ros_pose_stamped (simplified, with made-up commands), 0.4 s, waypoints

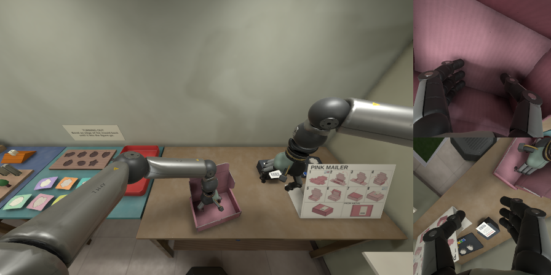R 423 -271 321, -2 6 -100, 58 82 4, 65, tips 0 -42 145, 23 41 147, 0 41 146, -23 41 147. L 461 -13 20, 2 0 -100, -58 82 -1, 67, tips 0 44 145, 23 -41 147, 0 -40 147, -23 -40 146. Base. Head 0 41. Camera 137 -1 801, 75 0 -66, 0 -100 0
right_pose: {position: {x: 0.4232, y: -0.2713, z: 0.3208}, orientation: {x: -0.301, y: -0.953, z: -0.025, w: 0.018}}
right_gripper: {position: 0.0650}
right_thumb: {thumb_x: 0.0000, thumb_y: -0.0419, thumb_z: 0.1451}
right_index: {index_x: 0.0230, index_y: 0.0413, index_z: 0.1469}
right_middle: {middle_x: 0.0000, middle_y: 0.0409, middle_z: 0.1463}
right_ring: {ring_x: -0.0230, ring_y: 0.0410, ring_z: 0.1465}
left_pose: {position: {x: 0.4613, y: -0.0133, z: 0.0203}, orientation: {x: -0.302, y: 0.953, z: -0.004, w: 0.007}}
left_gripper: {position: 0.0666}
left_thumb: {thumb_x: 0.0000, thumb_y: 0.0439, thumb_z: 0.1449}
left_index: {index_x: 0.0230, index_y: -0.0408, index_z: 0.1466}
left_middle: {middle_x: 0.0000, middle_y: -0.0405, middle_z: 0.1466}
left_ring: {ring_x: -0.0230, ring_y: -0.0404, ring_z: 0.1463}
base: {forward: 0.0000, left: 0.0000, turn_left: 0.000}
head: {pan: 0.000, tilt: 0.722}

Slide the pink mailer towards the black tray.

right_pose: {position: {x: 0.4266, y: -0.2806, z: 0.3288}, orientation: {x: -0.278, y: -0.960, z: -0.003, w: -0.002}}
right_gripper: {position: 0.0655}
right_thumb: {thumb_x: 0.0000, thumb_y: -0.0421, thumb_z: 0.1451}
right_index: {index_x: 0.0230, index_y: 0.0407, index_z: 0.1471}
right_middle: {middle_x: 0.0000, middle_y: 0.0413, middle_z: 0.1464}
right_ring: {ring_x: -0.0230, ring_y: 0.0413, ring_z: 0.1467}
left_pose: {position: {x: 0.4795, y: -0.0703, z: 0.0134}, orientation: {x: -0.417, y: 0.909, z: 0.001, w: 0.012}}
left_gripper: {position: 0.0650}
left_thumb: {thumb_x: 0.0000, thumb_y: 0.0424, thumb_z: 0.1449}
left_index: {index_x: 0.0230, index_y: -0.0484, index_z: 0.1485}
left_middle: {middle_x: 0.0000, middle_y: -0.0401, middle_z: 0.1467}
left_ring: {ring_x: -0.0230, ring_y: -0.0422, ring_z: 0.1473}
base: {forward: 0.0000, left: -0.0001, turn_left: 0.000}
head: {pan: 0.000, tilt: 0.724}
